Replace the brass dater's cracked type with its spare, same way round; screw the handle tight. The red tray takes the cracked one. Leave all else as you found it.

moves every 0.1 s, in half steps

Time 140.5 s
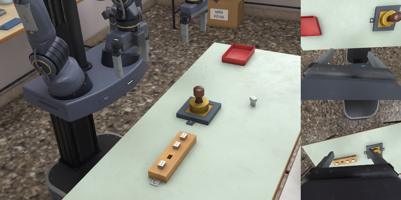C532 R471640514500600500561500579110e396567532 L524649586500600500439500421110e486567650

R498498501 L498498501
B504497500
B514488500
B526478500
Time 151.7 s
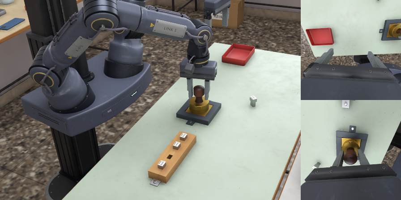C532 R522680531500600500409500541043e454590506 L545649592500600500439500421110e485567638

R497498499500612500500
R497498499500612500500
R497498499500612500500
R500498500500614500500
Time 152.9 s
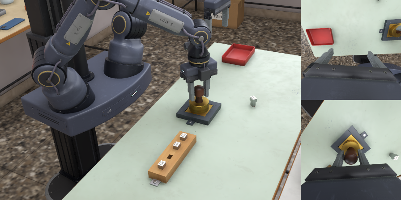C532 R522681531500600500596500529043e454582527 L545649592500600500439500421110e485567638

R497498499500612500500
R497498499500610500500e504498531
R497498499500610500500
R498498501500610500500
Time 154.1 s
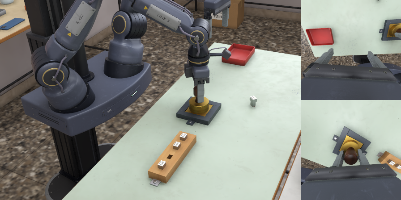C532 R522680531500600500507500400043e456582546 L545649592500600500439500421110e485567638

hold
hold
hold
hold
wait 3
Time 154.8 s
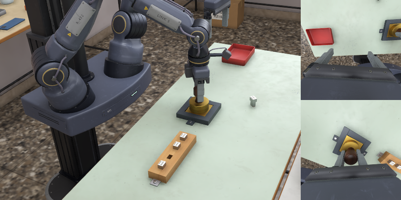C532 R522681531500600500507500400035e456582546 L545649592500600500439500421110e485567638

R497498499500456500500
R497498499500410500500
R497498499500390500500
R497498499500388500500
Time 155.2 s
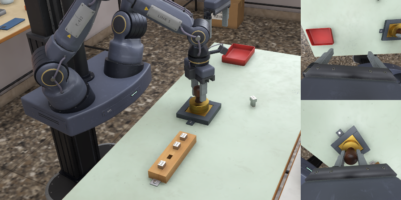C532 R522680531500600500554500416035e455582541 L545649592500600500439500421110e485567638

R497498499500388500500
R497498499502388499500
R499498498502388499500
R499498498500388500500
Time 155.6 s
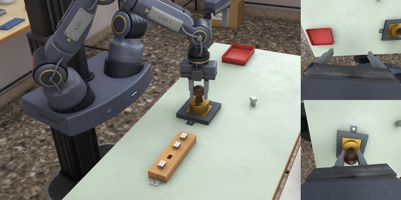C532 R522680531500600500598500482035e455581533 L545649592500600500439500421110e485567638

R499498498500390500500
R499498498502388499500
R499498498502390499500
R499498498500388500500
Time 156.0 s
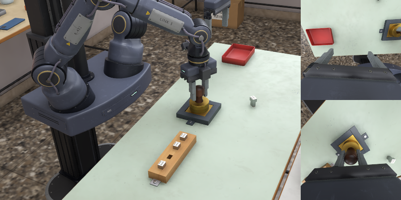C532 R522680531500600500582500557035e454582525 L545649592500600500439500421110e485567638

R499498498500388500500e502514456
R499498498501388502500
R500498500501388502500
R500498500500390500500
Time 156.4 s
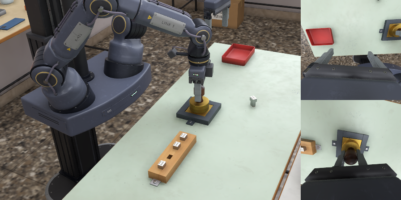C532 R522680531500600500516500599035e454585517 L545649592500600500439500421110e485567638

R498498501500388500500
R498498501500390500500
R498498501500390500500
R498498501500390500500
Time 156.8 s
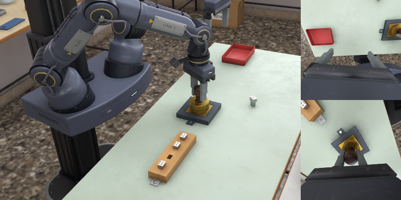C532 R522680531500600500441500581035e454588510 L545649592500600500439500421110e485567638

R498498501500388500500
R498498501500388500500
R498498501500388500500
R498498501500390500500
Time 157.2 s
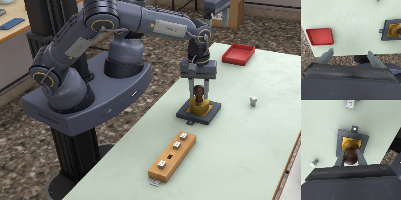C532 R522680531500600500401500514035e455591504 L545649592500600500439500421110e485567638

R498498501500386500500
R498498501500390500500
R498498501500388500500
R497498499500388500500
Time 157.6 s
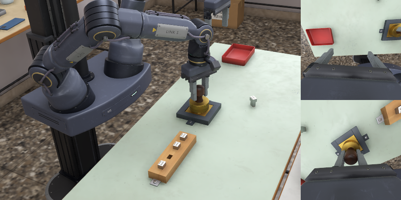C532 R522680531500600500422500438035e455596499 L545649592500600500439500421110e485567638

R497498499500390500500e503528472
R497498499500388500500
R497498499500388500500
R497498499499398498510
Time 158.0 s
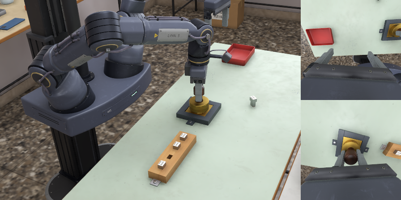C532 R522680531500600500491500400035e456601494 L545649592500600500439500421110e485567638

R497498499499436498508
R497498499500474500500
hold
R497498499500500500500
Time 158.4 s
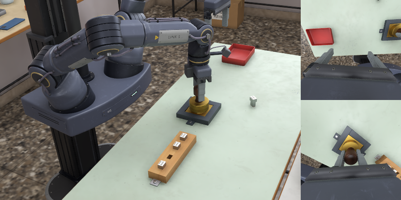C532 R522680531500600500520500402035e456603493 L545649592500600500439500421110e485567638

hold
hold
hold
R498500501
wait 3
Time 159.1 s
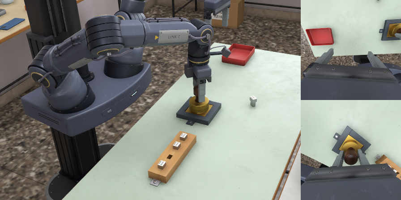C532 R522680531500600500520500402043e456603493 L545649592500600500439500421110e485567638

R497498499500544500500
R497498499500588500500
R498498501499608498500
R498498501499610498500
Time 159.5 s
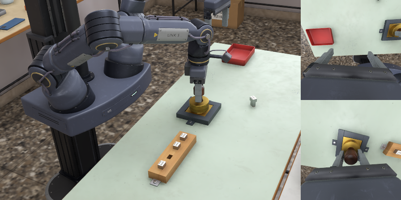C532 R522680531500600500470500404043e456599496 L545649592500600500439500421110e485567638

R497498499500612500500e498482518
R497498499500612500500
R497498499500612500500
R498498501500612500500
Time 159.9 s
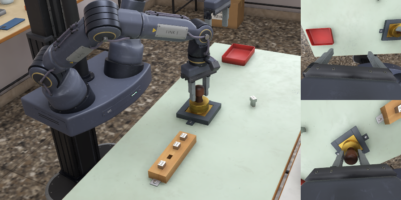C532 R522680531500600500410500456043e455595500 L545649592500600500439500421110e485567638

R498498501500610500500
R497498499500612500500
R497498499500610500500
R497498499500610500500
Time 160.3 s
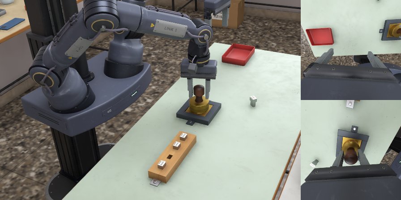C532 R522680531500600500406500533043e454590506 L545649592500600500439500421110e485567638

R498498501500610500500
R497498499500610500500
R497498499500612500500e501486526
R497500499498612501500
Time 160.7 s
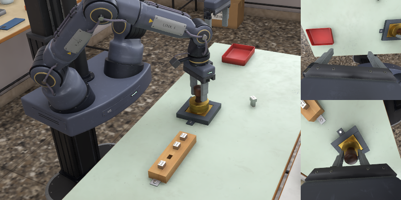C532 R522680531500600500458500591043e454587512 L545649592500600500439500421110e485567638

R498500501500610500500
R498498501500612500500
R497498499500610500500
R499498498500610500500
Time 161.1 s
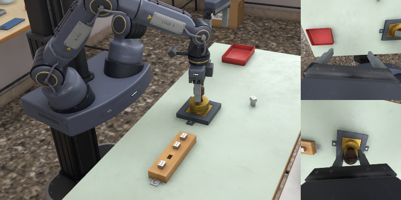C532 R522680531500600500536500593043e454584519 L545649592500600500439500421110e485567638

R497498499500610500500
R497498499500612500500
R497500499500610500500
R497500499500610500500
